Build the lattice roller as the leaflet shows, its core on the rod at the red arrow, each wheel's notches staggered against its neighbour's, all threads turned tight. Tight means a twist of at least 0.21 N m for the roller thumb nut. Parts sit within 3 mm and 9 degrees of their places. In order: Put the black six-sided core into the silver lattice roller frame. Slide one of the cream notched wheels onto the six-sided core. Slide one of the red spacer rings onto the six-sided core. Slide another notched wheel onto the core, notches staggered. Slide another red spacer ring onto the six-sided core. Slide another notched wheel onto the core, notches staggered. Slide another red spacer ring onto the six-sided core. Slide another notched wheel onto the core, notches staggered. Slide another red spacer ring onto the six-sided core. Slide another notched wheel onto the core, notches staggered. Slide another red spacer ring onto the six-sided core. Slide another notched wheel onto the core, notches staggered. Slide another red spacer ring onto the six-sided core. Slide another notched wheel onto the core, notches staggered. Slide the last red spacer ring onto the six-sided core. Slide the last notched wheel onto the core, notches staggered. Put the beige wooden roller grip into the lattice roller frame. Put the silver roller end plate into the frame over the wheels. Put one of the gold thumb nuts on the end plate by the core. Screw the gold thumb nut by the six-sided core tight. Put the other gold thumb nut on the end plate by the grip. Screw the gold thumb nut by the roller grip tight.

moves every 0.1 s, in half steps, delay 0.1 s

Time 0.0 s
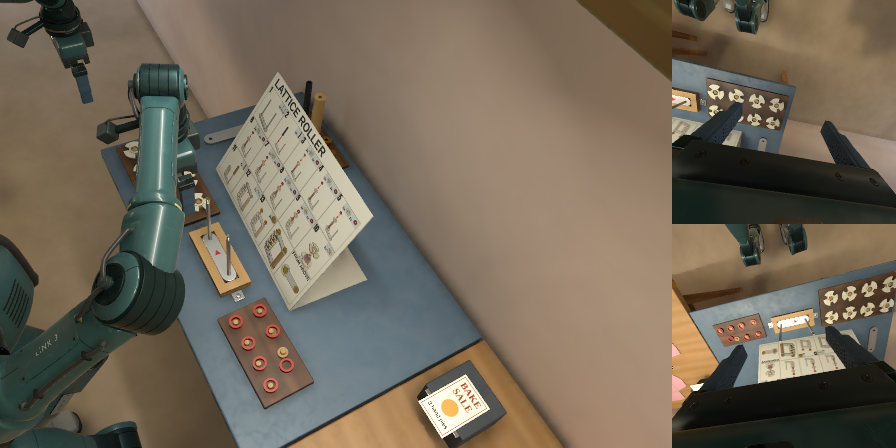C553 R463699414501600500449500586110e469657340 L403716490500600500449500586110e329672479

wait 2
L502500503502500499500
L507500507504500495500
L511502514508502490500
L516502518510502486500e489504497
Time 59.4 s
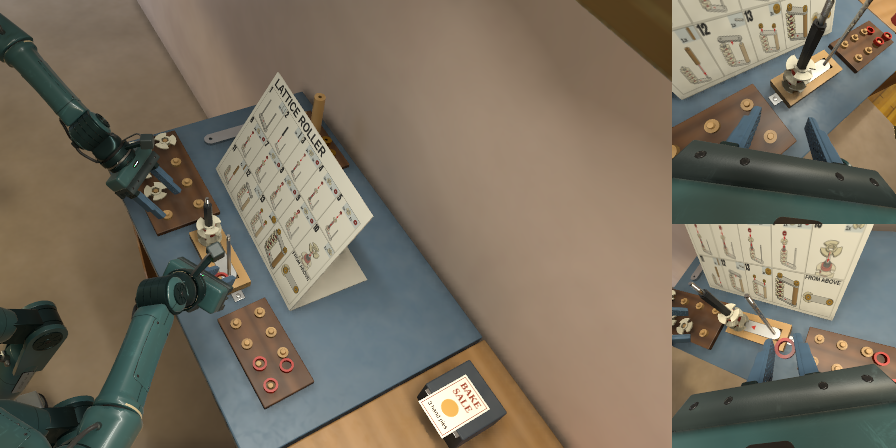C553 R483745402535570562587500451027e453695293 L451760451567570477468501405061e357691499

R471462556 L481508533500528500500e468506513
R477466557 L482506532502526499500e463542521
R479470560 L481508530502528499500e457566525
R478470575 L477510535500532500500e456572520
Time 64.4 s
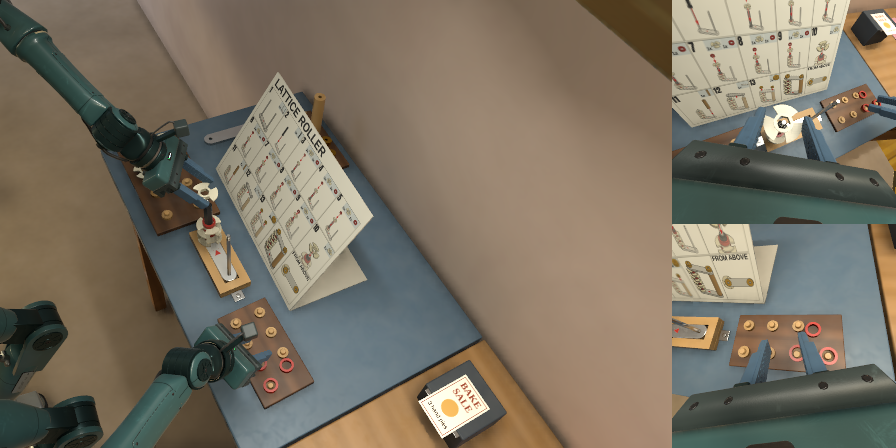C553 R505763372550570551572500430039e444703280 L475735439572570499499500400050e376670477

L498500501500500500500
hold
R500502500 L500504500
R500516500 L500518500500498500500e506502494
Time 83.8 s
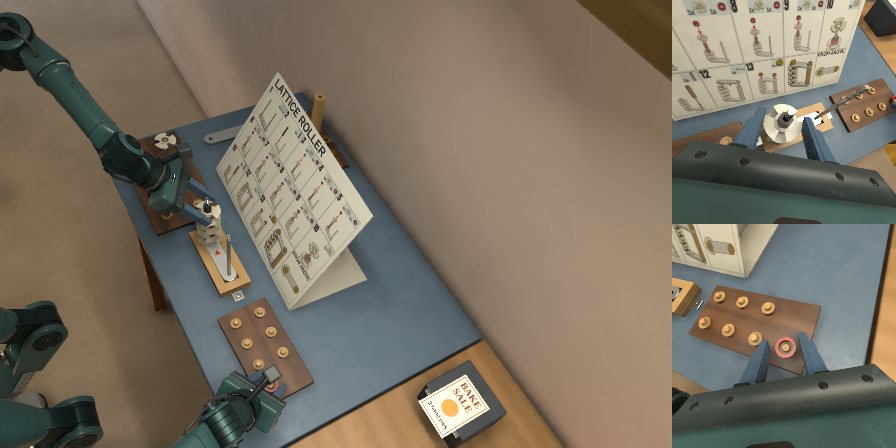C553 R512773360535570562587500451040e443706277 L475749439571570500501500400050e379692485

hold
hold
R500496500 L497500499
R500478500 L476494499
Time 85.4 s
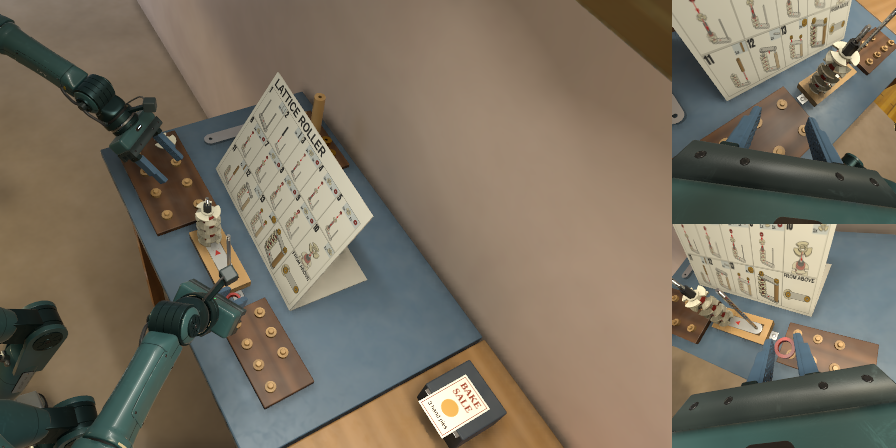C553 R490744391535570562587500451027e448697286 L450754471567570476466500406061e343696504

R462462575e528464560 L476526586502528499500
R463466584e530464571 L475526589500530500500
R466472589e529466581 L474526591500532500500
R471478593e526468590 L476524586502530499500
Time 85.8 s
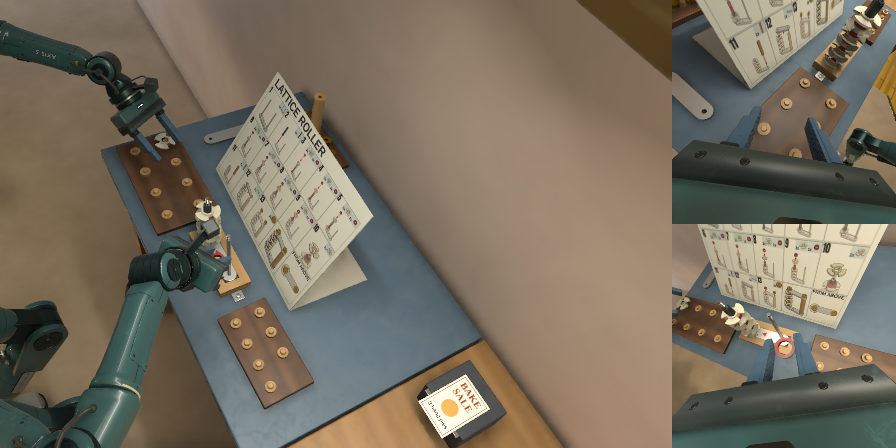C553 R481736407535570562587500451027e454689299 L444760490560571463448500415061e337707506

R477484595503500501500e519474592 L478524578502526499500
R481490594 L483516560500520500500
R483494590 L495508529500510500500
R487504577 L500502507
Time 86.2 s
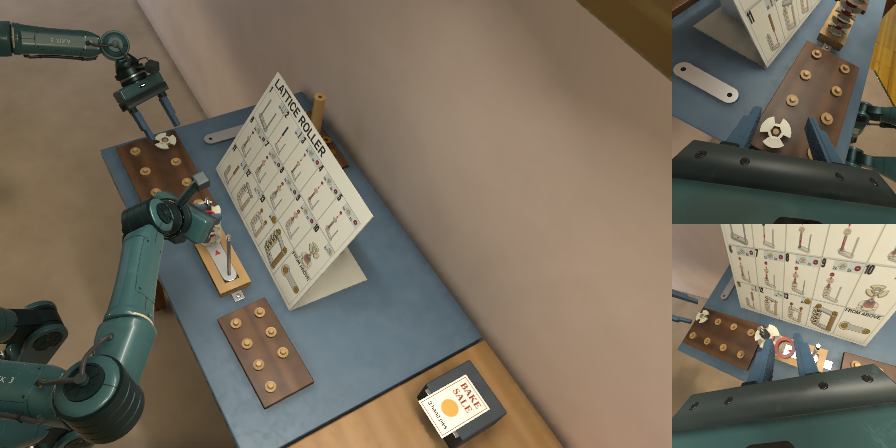C553 R475732428534570562587501451027e459683319 L439764507552570452432500427061e341713505

R492518552
R496522528
R499512510
hold
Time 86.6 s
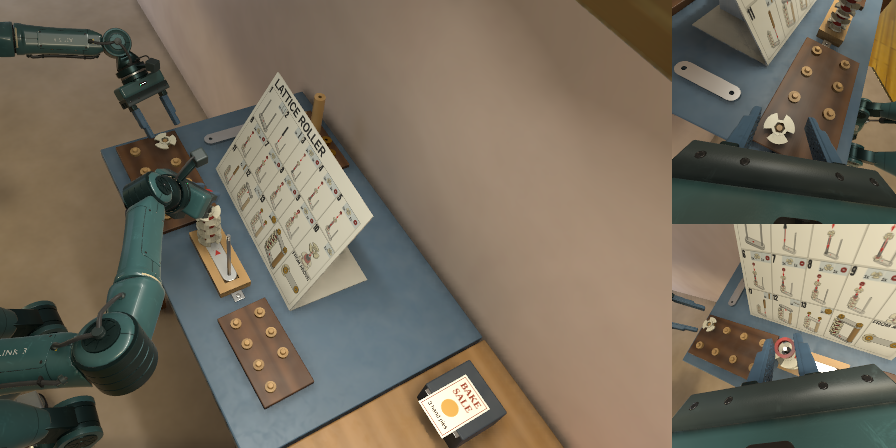C553 R473734440534570562587501451027e460684332 L438765508552570451431501427061e342713505

hold
hold
R500514500 L500516500
R499528498 L500530500
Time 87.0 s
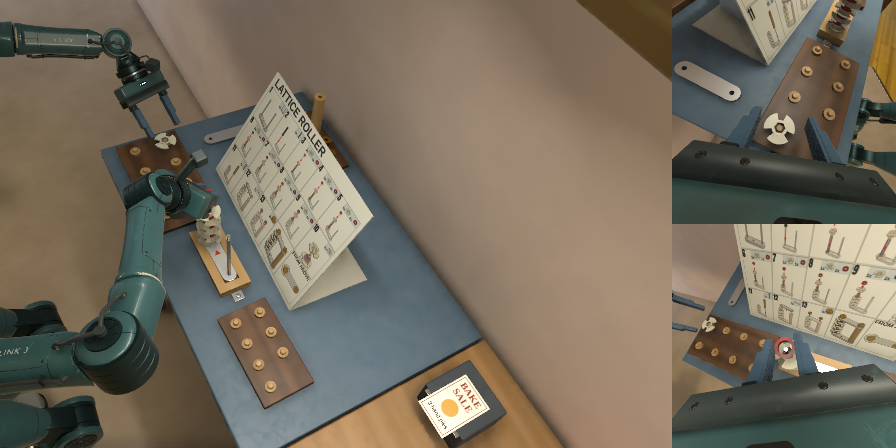C553 R473735441535570563587501451027e460684332 L438765508552571452431501427061e342713505

R499530498e501506506 L502536499
R500522500e501506506 L502532499
R500518500e502508503 L500528500
R502516499 L498522501
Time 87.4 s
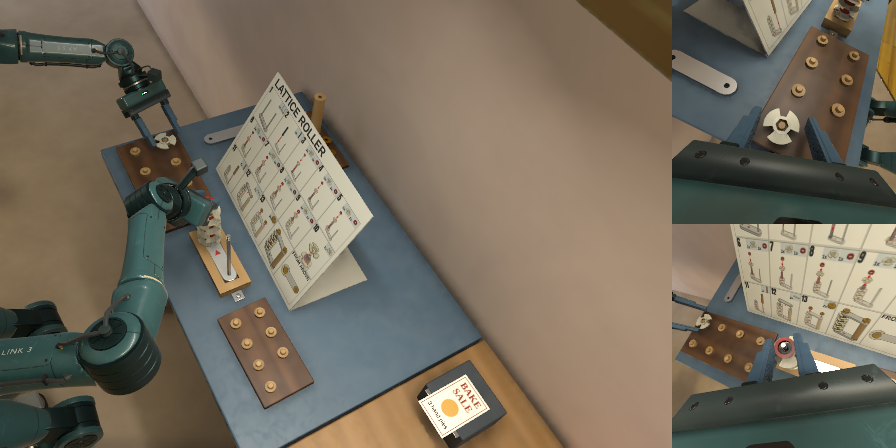C553 R473741441534570563587501451027e460686333 L439772507552570452431501427061e343716505

R500514500 L500512500
R500514500 L500504500
R500516500
R500514500
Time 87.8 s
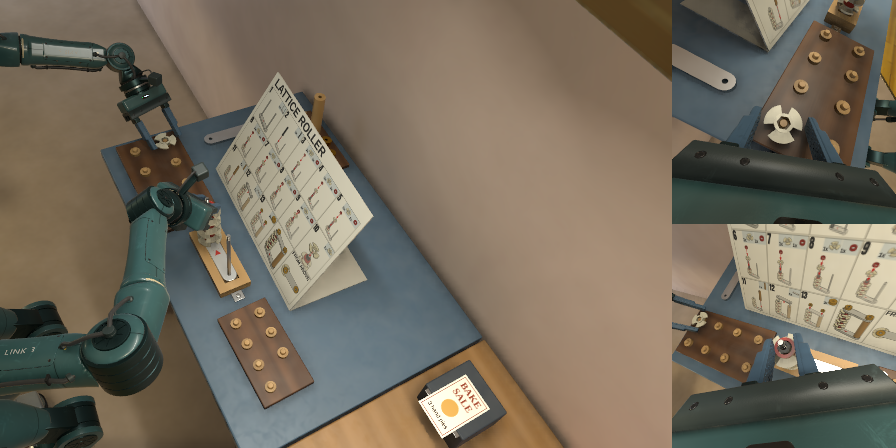C553 R473745441534570563587501451027e461688333 L439775508552571452431501427061e344718504

R500508500
hold
hold
R500500500500500500512 L500500500500500500460
L500500500500500500460
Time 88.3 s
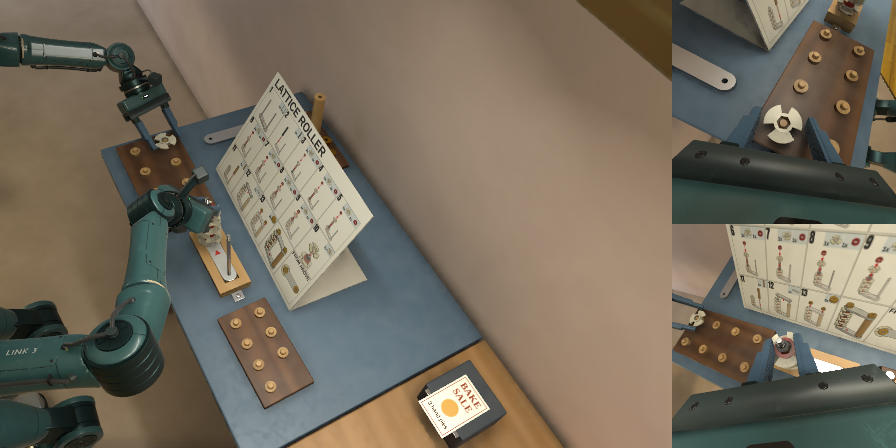C553 R473746441534570563587501451027e461689334 L439775508552571452431501427061e343718504

L500500500500500500460
L500500500500500500490
R498500497 L500496500500500500490
R487494480 L499476498500498500490
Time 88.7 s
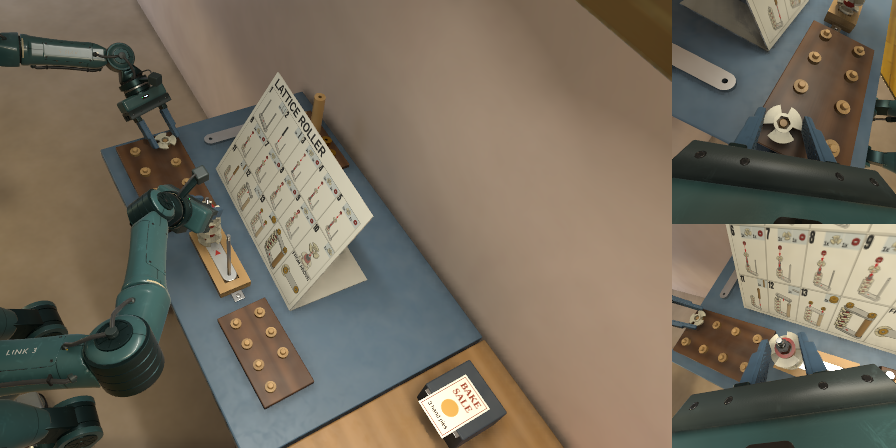C553 R473746441534570563587501451039e461689334 L439775508552571452431501427050e343718504

R477488460 L503456493
R471484445 L516448469500490500500
R470486436e492488441 L531450440500482500500
R487492423e487492426 L540452424500476500500
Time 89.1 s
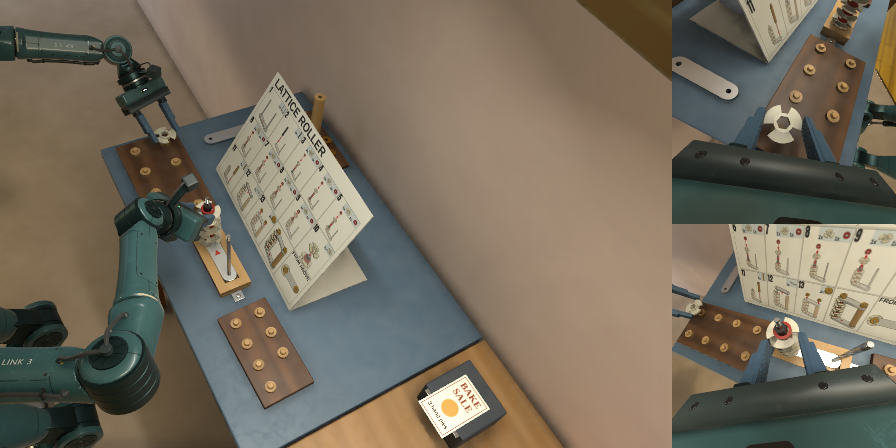C553 R468744433535570563587501451039e461688326 L440767505554571454434501425050e341714505

R510498414e483504412 L543454417500472500500
R529502411e477512406 L544456416500472500500
R544504411e471514408 L544456416500472500500
R554506417 L543456414500472500500
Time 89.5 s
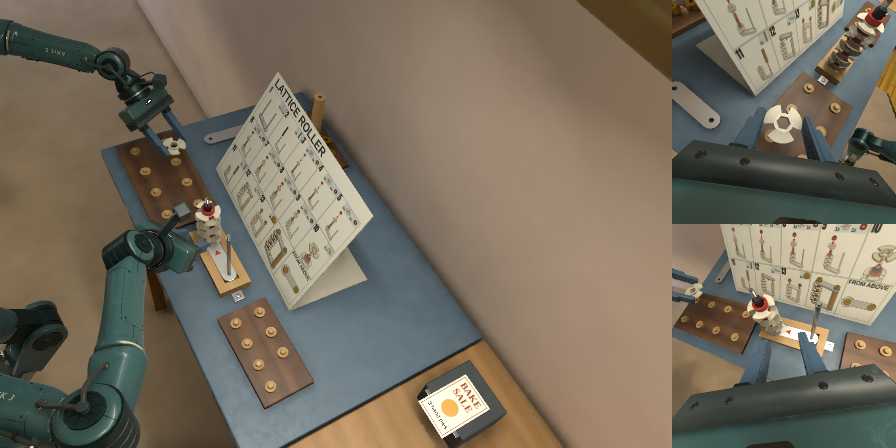C553 R470743414535570563587501451039e457688307 L450756487562571465450501413050e342705505

R562506421497500499500 L543454414499472498500e552430477
R569504429 L543456417497472499500e557420467
R576504436 L543456417498472501500e565424457
R568504450 L543458417498472501500
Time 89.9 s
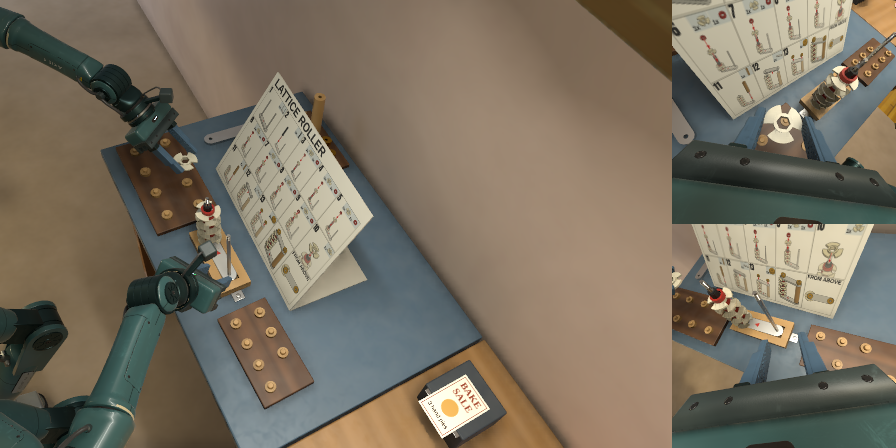C553 R484744397535570562587500451039e451693290 L460746468568570478469501405050e353690501

R553502464 L543458417500472500500
R529502482500500500500 L542458420500472500500
L540462421497474499500e566462435
L532484438497478499500
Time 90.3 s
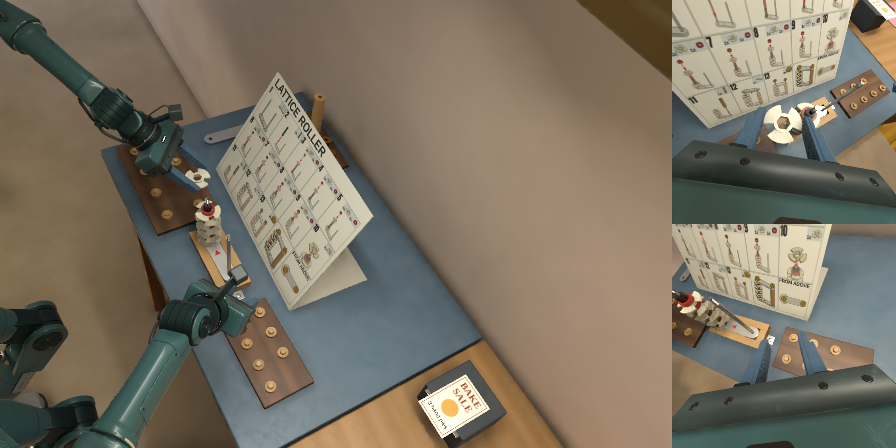C553 R495745389535570562587500451039e448695286 L469738451571570491486501401050e368678489

L521504458500486500500
L509510480500494500500
hold
hold
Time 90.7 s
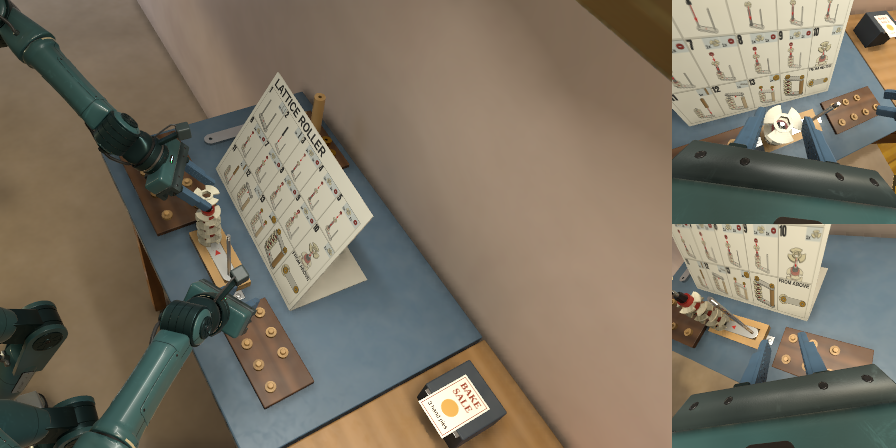C553 R495745389535570562587500451039e448695286 L475735439571570500500500400050e377675480

hold
L500504500500508500500
L502510499500518500500
L500514500500526500500
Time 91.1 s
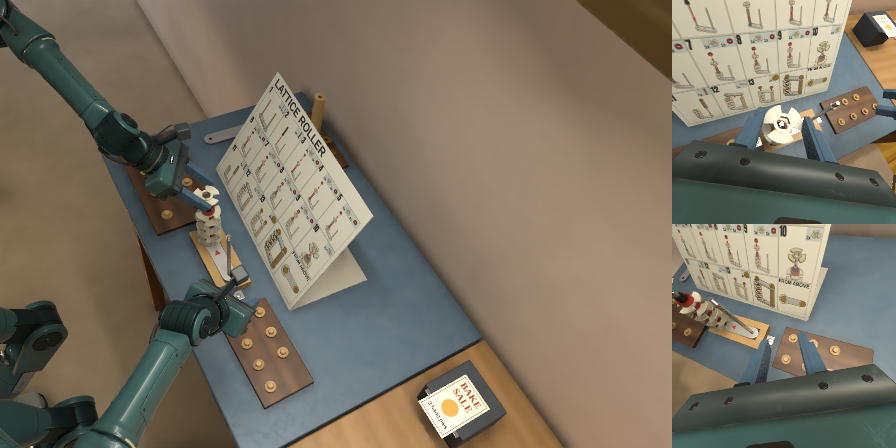C553 R495745389535570562587500451039e448695286 L475736439571570498498500400050e377676481

L500514500500530500500
L500516500500524500500
L500518500500516500500
L500518500
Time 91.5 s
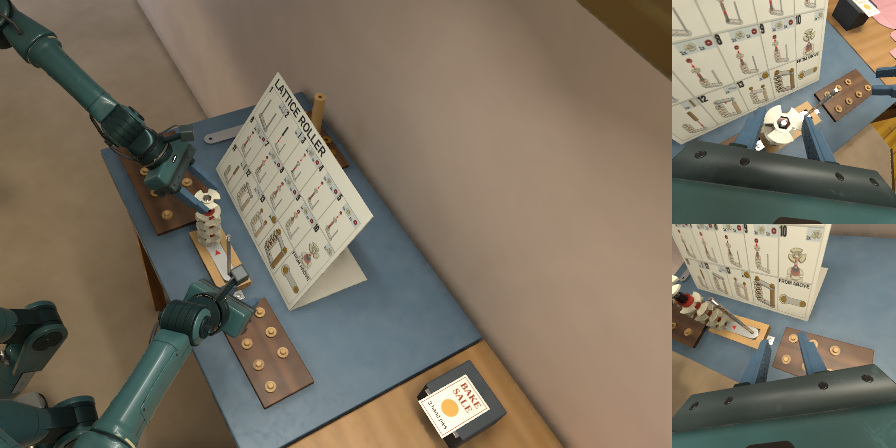C553 R495745389535570562587500451039e448695286 L475739439570570485478500402050e375680485

L500518500
L500516500500496500500
L500510500500490500500
L500512500501480502500e509488485
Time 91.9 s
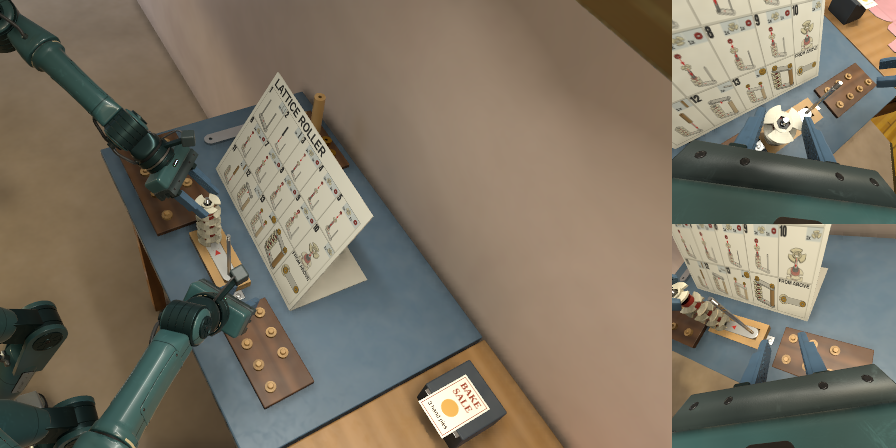C553 R495745389535570562587500451039e448695286 L475742439570570483476500403050e375682485

L501514502499474503500e514490482
L499516503499474503500e516498483
L499516503501476502500
L503504501500486500500
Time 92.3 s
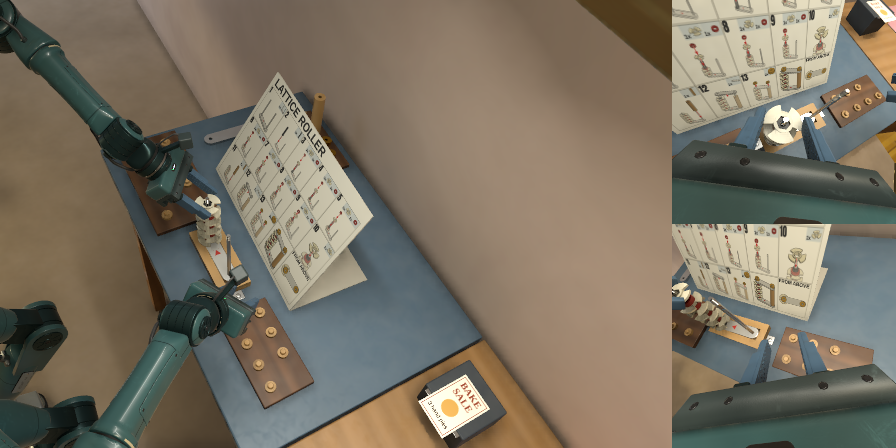C553 R495744389535570562587500451039e448695286 L475743439572569493490500400050e378681482

L499498498
hold
hold
hold
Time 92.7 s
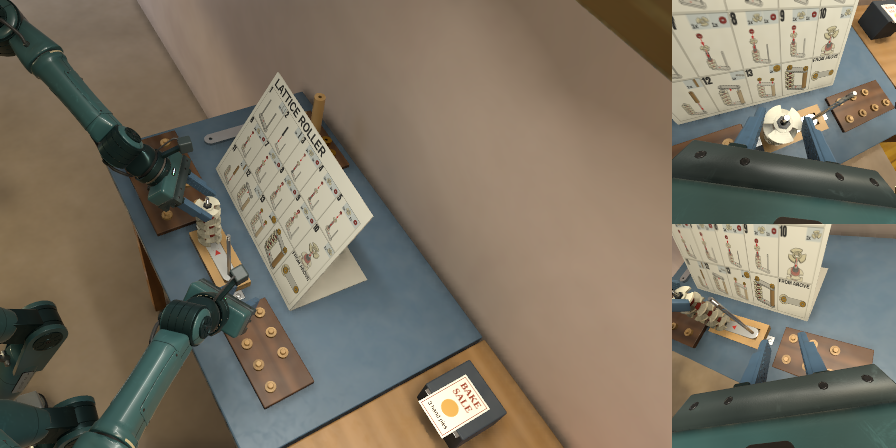C553 R495745389535570562587500451039e448695286 L475744439571570499499500400050e379681481

L500500500500500500512
hold
hold
hold
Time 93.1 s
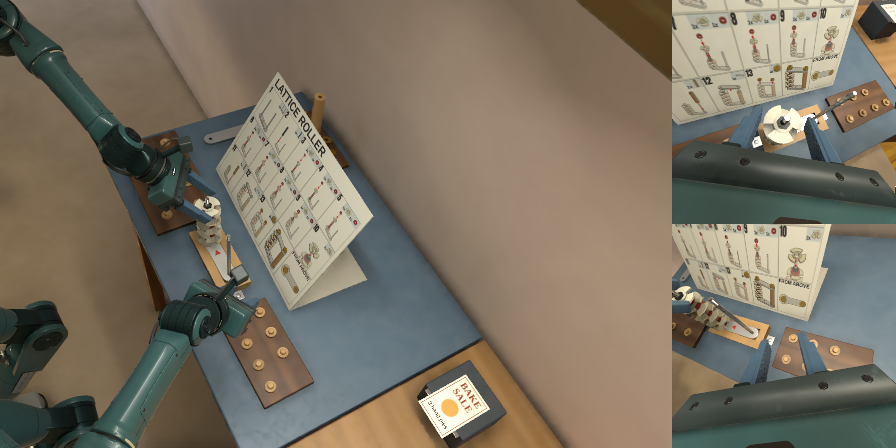C553 R495745389535570562587500451039e448695286 L475744439571570499499500400062e379681481

L497500499
L481496500
L463492502
L452488502
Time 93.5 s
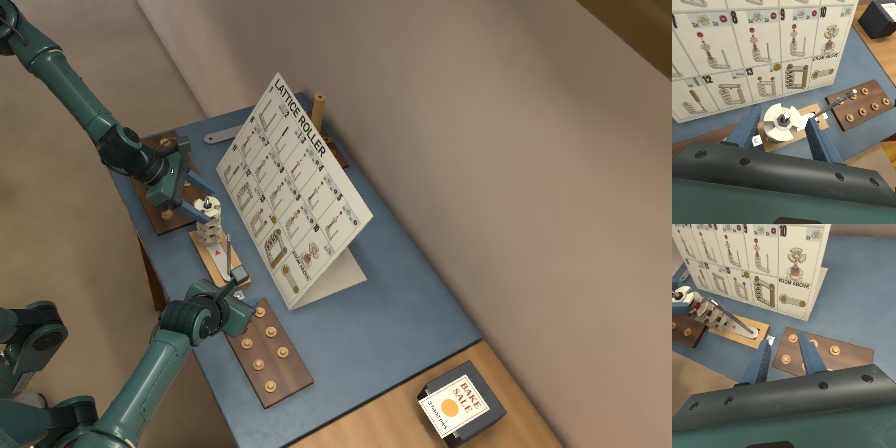C553 R495745389535570562587500451039e448695286 L473744439571570499499500400062e378680482

L444486502
L446488501e467482518
L456490501
L477496500
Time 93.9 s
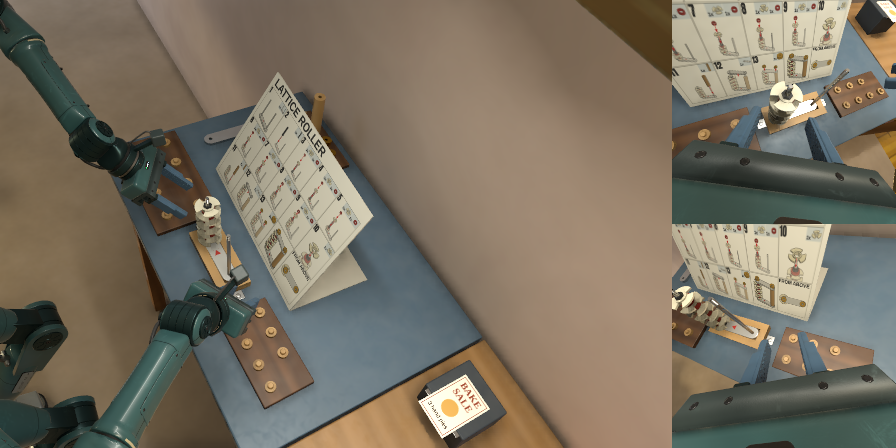C553 R495745389535570562587500451039e448695286 L462741439572570499499500400062e370677487

hold
L500500500
hold
R500498500
R500490500e500490500 L500492500e500490500
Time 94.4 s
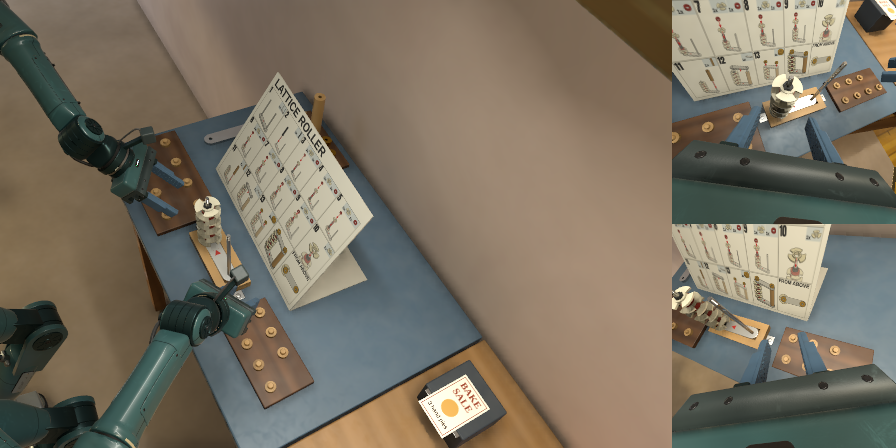C553 R495745389535570562587500451039e448695286 L459741439571570499499500400062e368676488

R500474500e500472500 L500474500e500474500
R500458500e500460500 L500458500e499460498
R500450500e499458498 L500450500e497454499
R500450500e499458498 L500452500e499456498
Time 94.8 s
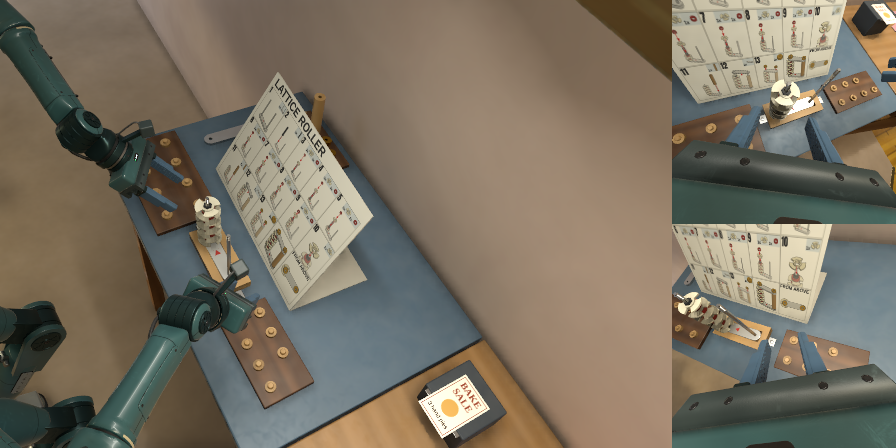C553 R495740389535570562587500451039e448690286 L459736439571570499499500400062e368671488

R500458500e500458500 L501458502e500458500
R500464500e500460500 L501464502e502460499
R500474500e501462502 L500474500e504466500
hold
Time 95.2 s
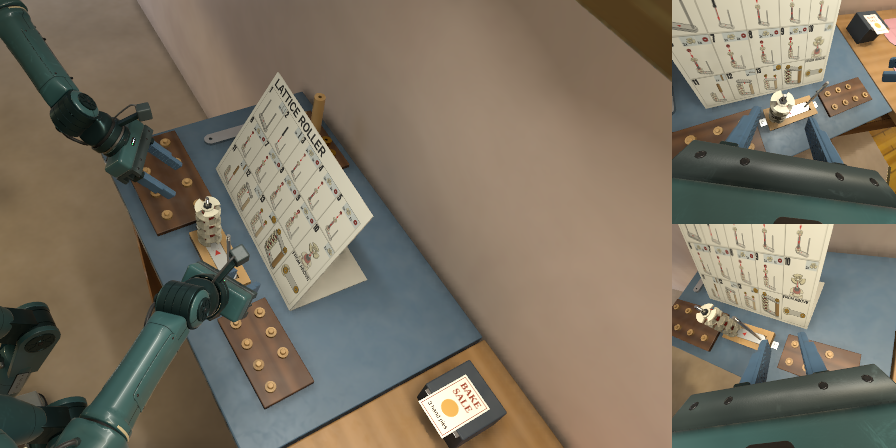C553 R495730389535570562587500451039e448680286 L459726439571570499499500400062e368661488

R500500500 L500500500
hold
hold
hold
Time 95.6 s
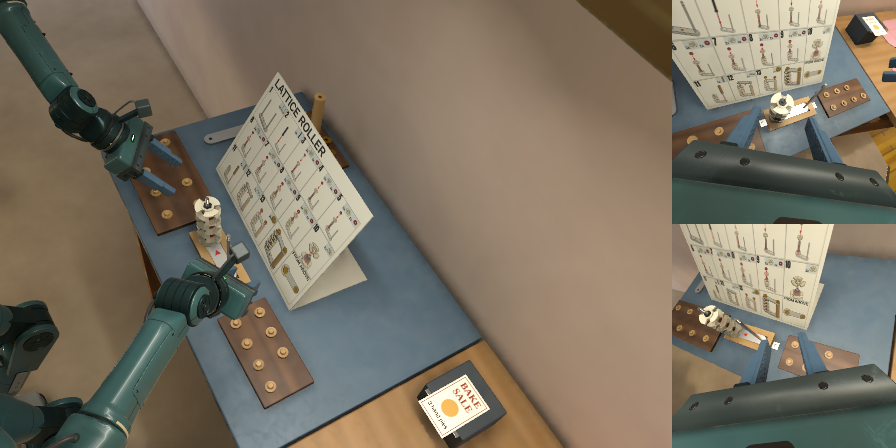C553 R495728389535570562587500451039e448678286 L459724439571570499499500400062e368659488

hold
B500502496
B500506490
B500510482
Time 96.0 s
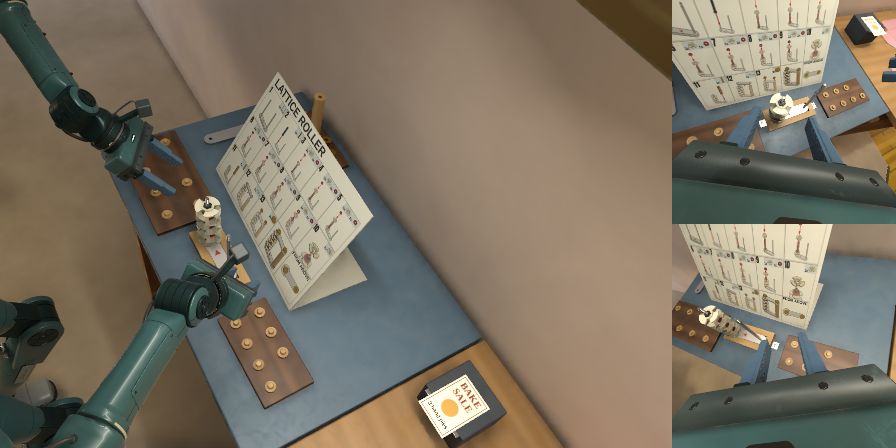C553 R495728389535570562587500450039e448678286 L459724439571570498498500400062e368659488

B501514476
B501518470
L500500500 B500522464
B500525458
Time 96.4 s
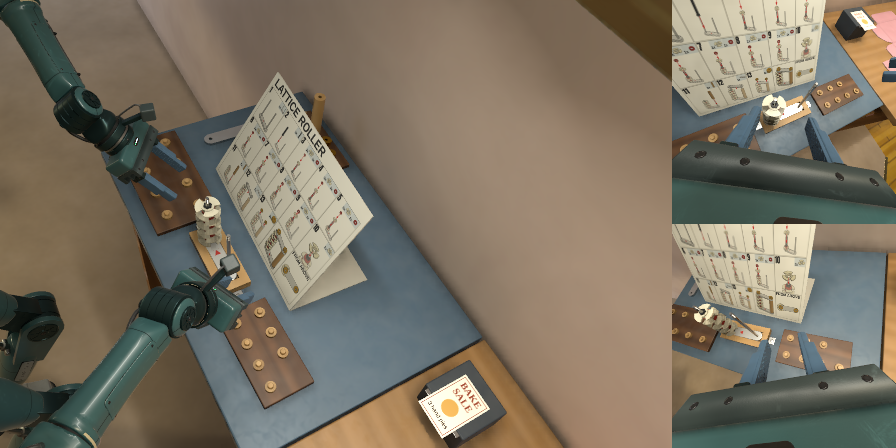C553 R493728382540570559583500444039e439678284 L461724435571570492490500401062e374659491

B501527453
B501530449
B501532446
B501534442
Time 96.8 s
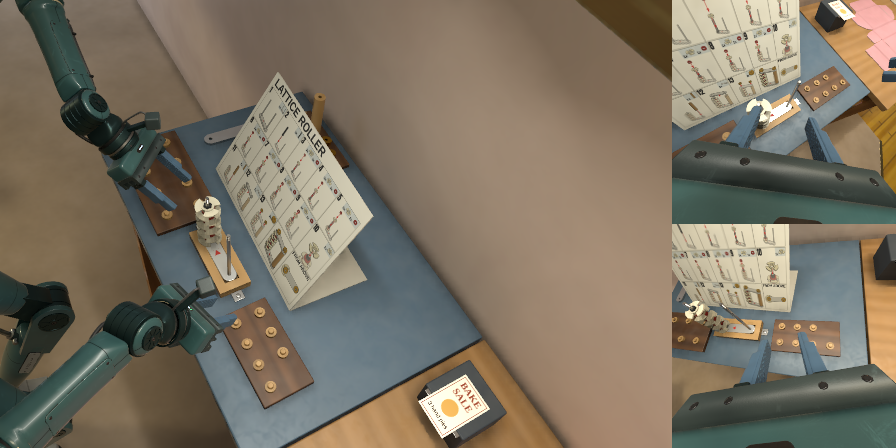C553 R487728372549570552573500432039e419678283 L463724429569570482475500403062e385659497

B502535439
B502536438
B502537437
B501538436
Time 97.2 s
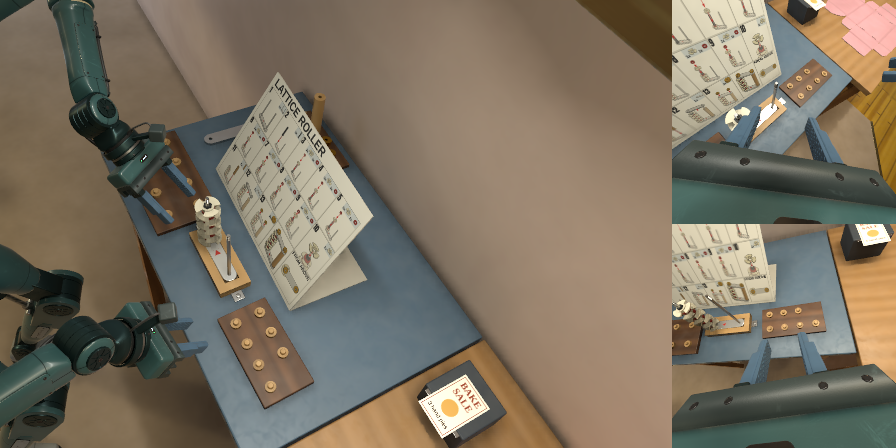C553 R477728359558570542559500419039e395678285 L465724420564570469457500410062e400659501

B501537437
B502536438
B502535440
B501534442
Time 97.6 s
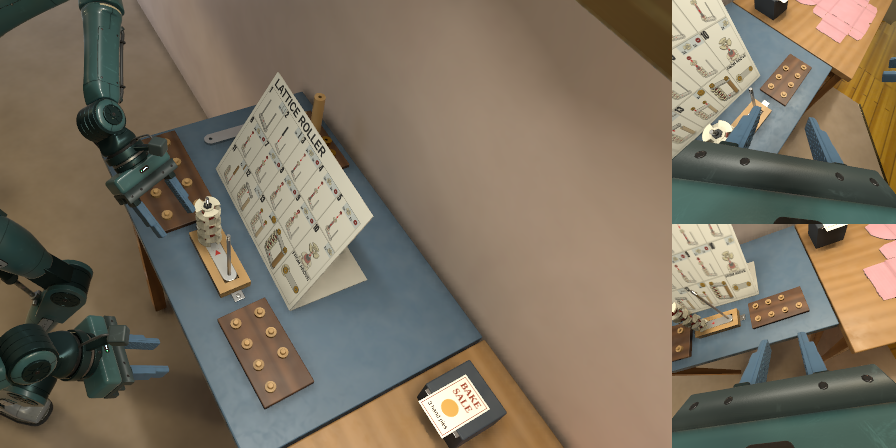C553 R464728349565570530542500409039e369678292 L464724411557570457440500420062e417659503

B501532445
B501529449
B501526455
B500524460
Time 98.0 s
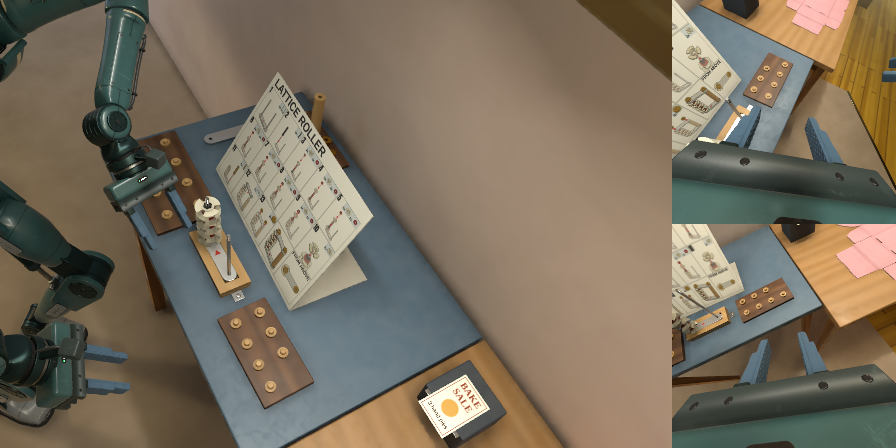C553 R454728343568570520528500404039e348678302 L463724404550570449429500429062e432659502

B500521465
B500517471
B500513477
B500509484
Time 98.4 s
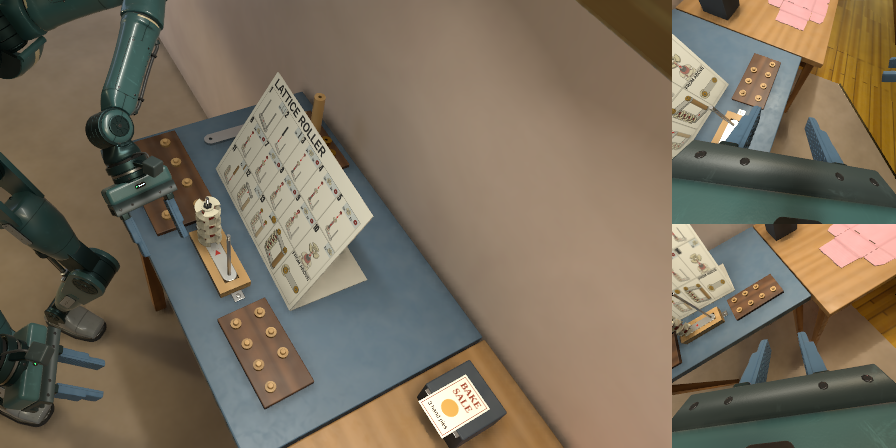C553 R445728339570570512517500401039e336678311 L461724399544570444421500438062e441659500

B500505491
hold
hold
L514492538500496500480
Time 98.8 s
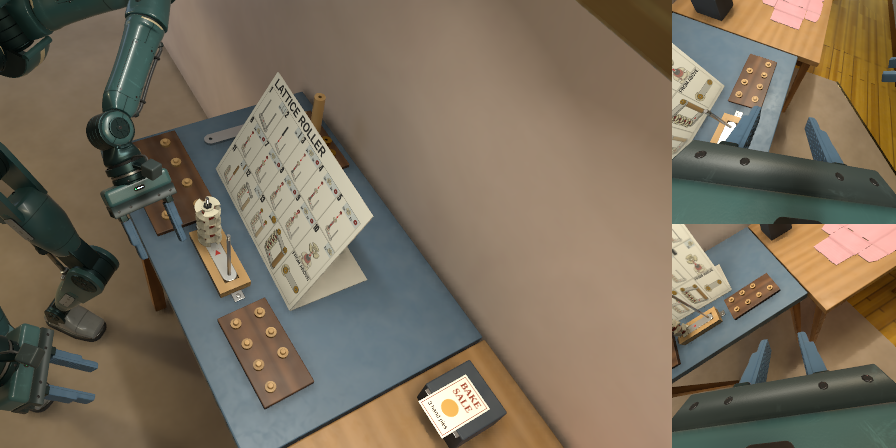C553 R443728339571570510514500401039e332678313 L460724398542570443420500440062e444659499

L529482576500490500500
L535476594500488500500e482492592
L536476595500488500500e474492591
L537478597500488500500e470500592
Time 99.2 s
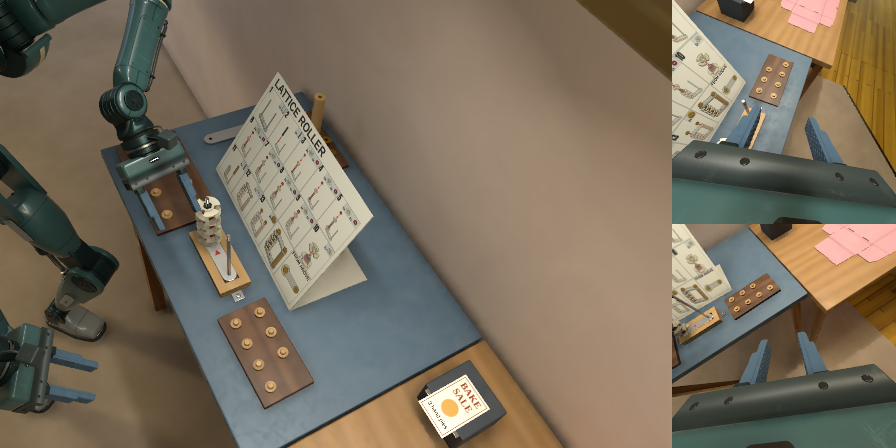C553 R443728339571570510514500401039e332678313 L466720414547570446424500435062e441659513

L537478597500488500500e466508589
L537478597501488502500e461514585
L537476597503488501500e461532585
L536478595502488499500e462546583
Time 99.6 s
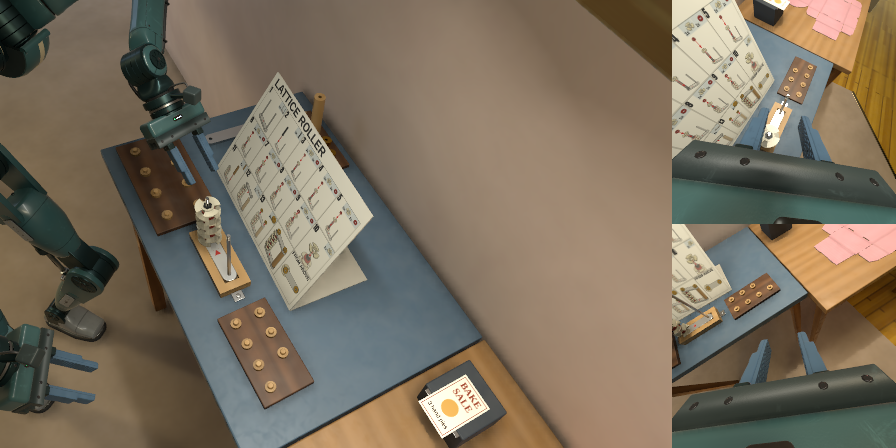C553 R443728339571570510514500401039e332678313 L474715436551570450430499428042e433660534

L538478599500486500500
L537476597500486500500
L539476596502488499500
L539476596502488499500
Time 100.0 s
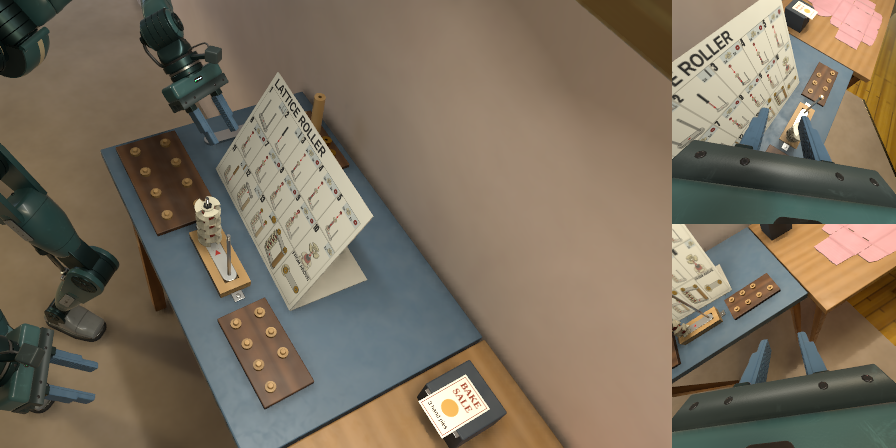C553 R443728339571570510514500401039e332678313 L482709458556570455438500422042e424670551

L537478597500486500500
L537478597500486500500
L537478597501488502500
L537476597500488500500
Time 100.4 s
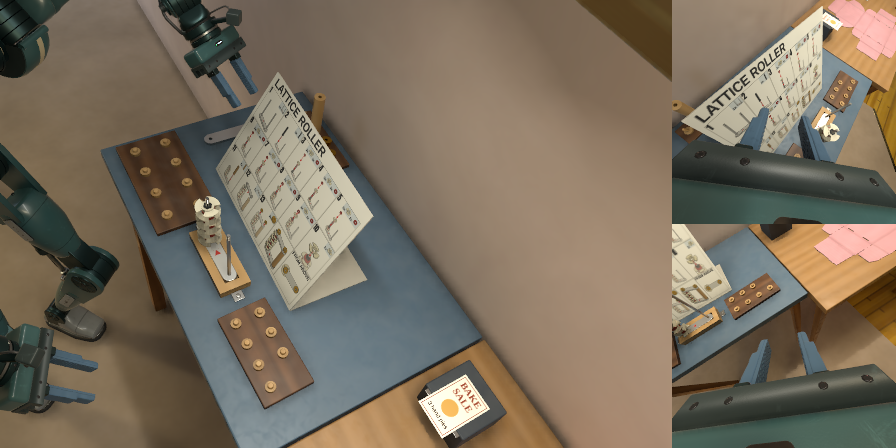C553 R443728339571570510514500401039e332678313 L490705481560570461446500416042e414680561

L537476597500488500500
L537476597502486499500
L536478595502486499500
L539480596500488500500
